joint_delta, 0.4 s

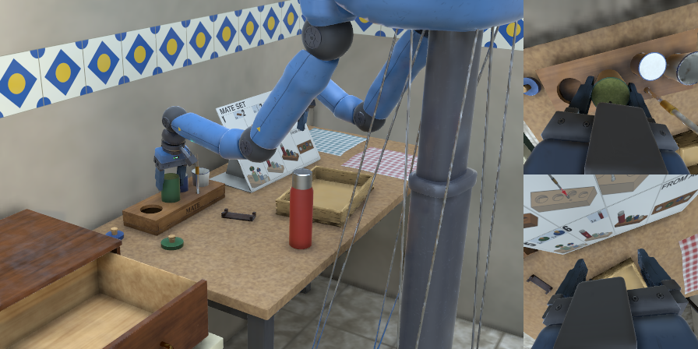R joints 5 24 90 0 -105 -2, 603 -260 179, 17 -1 -99, -5 -100 0, 94. L joints 2 29 68 4 -82 -14, 664 220 103, 26 -6 -96, -22 -98 0, 59. Torso joints 754. Base. Camera -860 1402 866, 65 -67 -36, -72 -69 0

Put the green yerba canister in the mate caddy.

R500500500500500500500 L500498503499499500511 B500500500
